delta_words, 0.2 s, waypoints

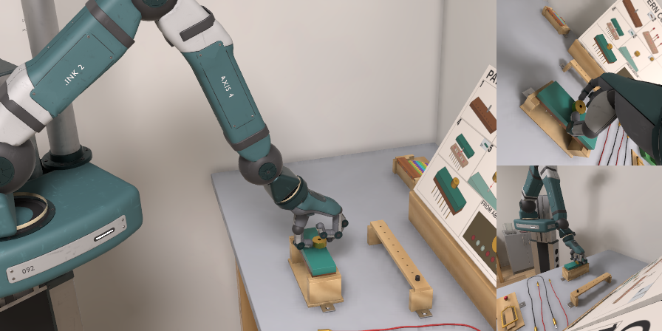R 89 761 1179, 0 100 0, 95 0 33, 16, tips 17 25 107, 19 69 108, 6 45 69. Base. Camera 837, -3 44 90, 100 6 0

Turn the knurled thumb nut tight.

R up 1 tipaway 0 close 9t488506499i511492499m500500499 B499500500
